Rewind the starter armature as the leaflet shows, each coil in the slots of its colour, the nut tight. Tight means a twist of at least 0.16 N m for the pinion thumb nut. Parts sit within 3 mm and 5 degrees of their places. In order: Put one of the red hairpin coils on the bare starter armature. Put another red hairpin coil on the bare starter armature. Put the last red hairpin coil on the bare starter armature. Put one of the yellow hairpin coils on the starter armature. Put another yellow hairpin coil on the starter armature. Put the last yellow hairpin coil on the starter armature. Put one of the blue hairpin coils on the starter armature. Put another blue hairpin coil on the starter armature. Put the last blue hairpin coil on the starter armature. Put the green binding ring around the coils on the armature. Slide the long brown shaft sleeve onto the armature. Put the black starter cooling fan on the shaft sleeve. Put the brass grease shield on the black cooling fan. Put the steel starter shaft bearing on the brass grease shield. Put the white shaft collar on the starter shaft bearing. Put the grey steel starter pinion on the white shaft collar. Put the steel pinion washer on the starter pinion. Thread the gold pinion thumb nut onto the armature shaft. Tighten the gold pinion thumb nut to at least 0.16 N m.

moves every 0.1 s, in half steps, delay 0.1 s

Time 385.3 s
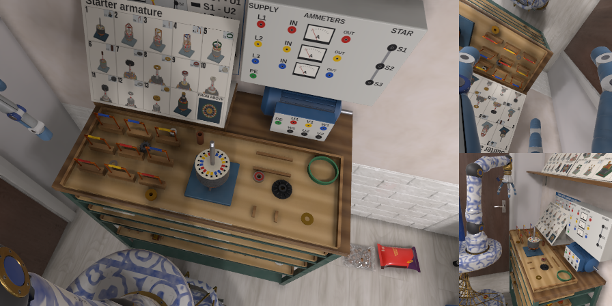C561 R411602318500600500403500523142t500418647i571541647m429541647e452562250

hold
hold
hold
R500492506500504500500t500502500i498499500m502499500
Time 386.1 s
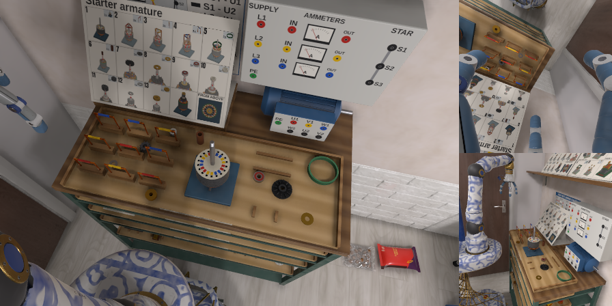C561 R411601323500600500406500533124t500430647i561535647m439535647e449562255

R498542556500540500500t500506500i491495500m509495500
R499554550500546500500t500505500i491495500m509495500
R499564544500552500500t500506500i491495500m509495500
R501570535502558499500t500507500i491495500m509495500
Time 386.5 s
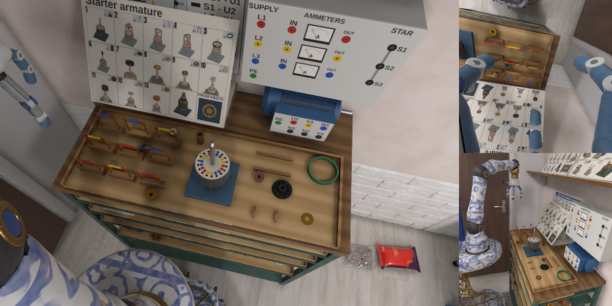C561 R411612334500600499421500562103t500438647i550529647m450529647e445564262

R499572527502560499500t500507500i491494500m509494500
R499576521502560499500t500508500i490494500m510494500
R500576516501562502500t500508500i490494500m510494500
R499576513502560501500t500508500i490494500m510494500
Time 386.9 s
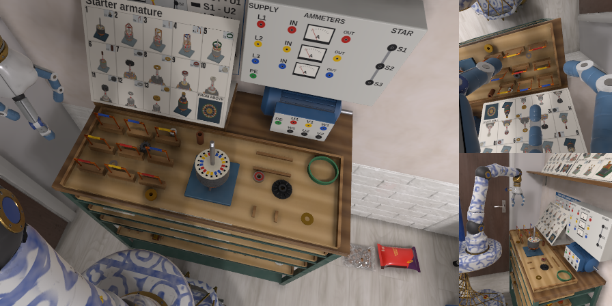C561 R411628339500600500455500590078t500448647i539522647m461522647e444565265

R501576510502558499500t500508500i489494500m511494500
R500578508500556500500t500511500i489494500m511494500
R500576506500552500500t500512499i489494499m511494499
R499572504502546499500t500513499i493496499m507496499
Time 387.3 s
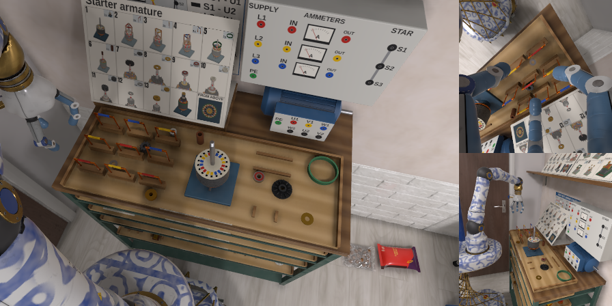C561 R411645341500600499495501600051t500460647i526515647m474515647e441566268

R501566502502538499500t500513500i495497500m505497500
R500552500501528502500t500512500i496498500m504498500
R500540500501520502500t500502500i496498499m504498499
R500532500500514500500t500510496i484491493m516491493
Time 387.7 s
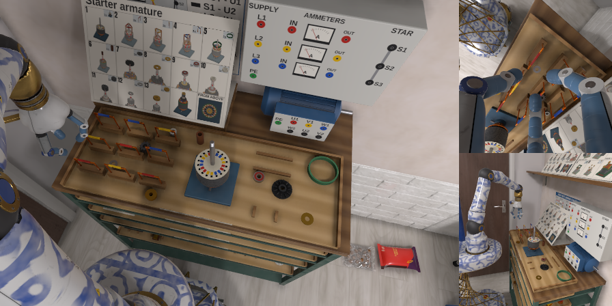C561 R410656341500600500517500598033t500474647i520512646m480512646e439568270

R502528499500510500500t500502500i499499500m501499500
R500516500500506500500t500509497i492495496m508495496
R500506500t500497502i507504503m493504503
Rt500499501
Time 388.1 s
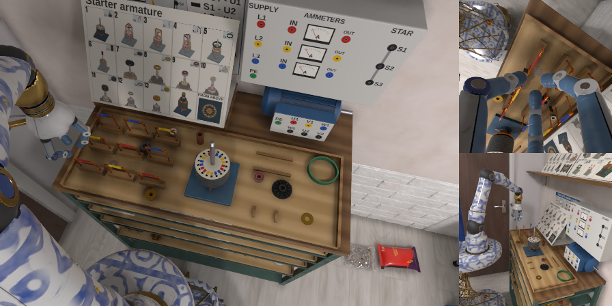C561 R410660341500600500523500597022t500478645i515509645m485509645e439568271

hold
R502500499t500500501
R502508501
R501520504
